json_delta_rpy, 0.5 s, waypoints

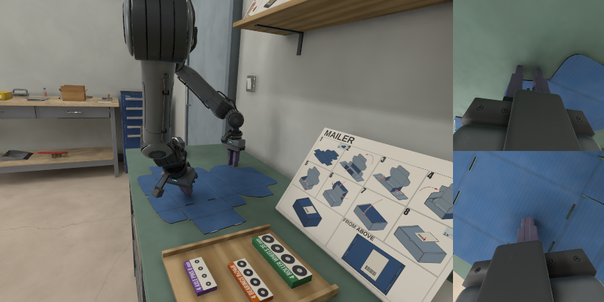R 151 -47 21, 38 44 -82, 76 -65 0, 0. L 410 217 12, 0 0 -100, 46 -89 0, 22. Base. Camera 5 -790 395, 33 90 -29, 94 -33 6

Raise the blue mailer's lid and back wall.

{"right": {"position": {"x": -0.9, "y": 0.0, "z": -5.7}, "rotation": {"roll": -0.3, "pitch": 0.3, "yaw": 0.2}}, "left": {"position": {"x": -6.3, "y": -2.0, "z": 0.9}, "rotation": {"roll": -2.0, "pitch": 1.0, "yaw": -1.5}}, "base": {"forward": -0.1, "left": 0.0, "turn_left": 0.0}}
